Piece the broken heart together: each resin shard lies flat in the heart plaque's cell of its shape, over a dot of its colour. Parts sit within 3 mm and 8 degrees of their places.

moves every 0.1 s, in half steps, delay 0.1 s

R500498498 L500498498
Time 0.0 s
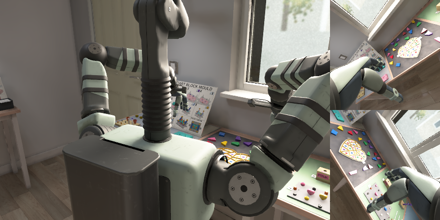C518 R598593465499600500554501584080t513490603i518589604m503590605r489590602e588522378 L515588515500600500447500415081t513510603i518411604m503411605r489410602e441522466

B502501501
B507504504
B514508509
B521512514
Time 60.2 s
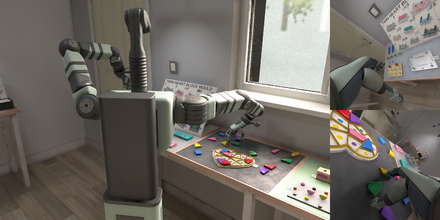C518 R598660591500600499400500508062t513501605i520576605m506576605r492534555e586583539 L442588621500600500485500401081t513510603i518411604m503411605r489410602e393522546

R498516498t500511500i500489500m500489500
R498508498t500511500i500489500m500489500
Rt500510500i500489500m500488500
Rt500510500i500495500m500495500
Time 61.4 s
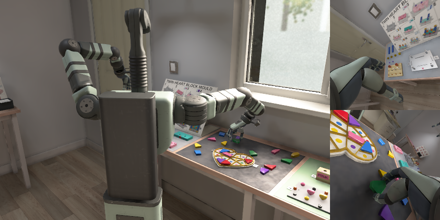C518 R596654589500600500401500512035t513513604i520562606m505561605r492534552e587573536 L442588621500600500485500401081t513510603i518411604m503411605r489410602e393522546

R463464433500528500500
R454476416500536500500r500500498e490386461
R448490405500540500500
R445500400498542500500
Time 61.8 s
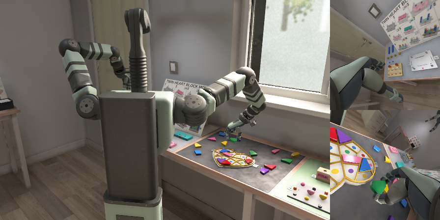C518 R588649572501600500407501537035t513513604i520562606m505561605r492534550e585549528 L442588621500600500485499401081t513510603i518411604m503411605r489410602e393522546

R445504402498542502500r500501499
R449512411498540502500
R455518422500534500500
R464520441500524500500
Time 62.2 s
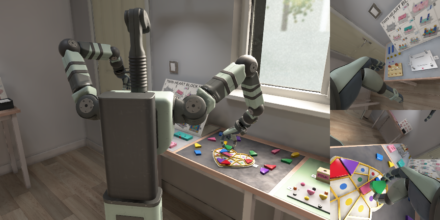C518 R579651555500600499420501560035t513513604i520562606m505561605r492535549e584541522 L442587621500600500485500401081t513510603i518411604m503411605r489410602e393522547

R475520461498516500500r500501499
R487514480498510500500
R494506491
hold
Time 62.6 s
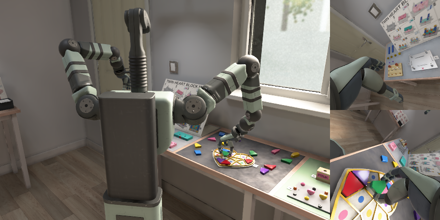C518 R574655548500600499427501568035t513513604i520562606m505561605r492535548e585540519 L442588621500600500485500401081t513510603i518411604m503411605r489410602e393522547

hold
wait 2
R500498500
hold
hold
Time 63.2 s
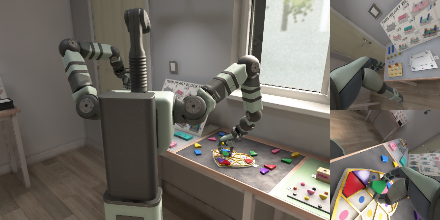C518 R574655548500600499427501568035t513513604i520562606m505561605r492536548e585541519 L442588621500600500485500401081t513510603i518411604m503411605r489410602e393522547

hold
R498504500500498500500
R498508500498496502500
R498510500
R500510498500498500500
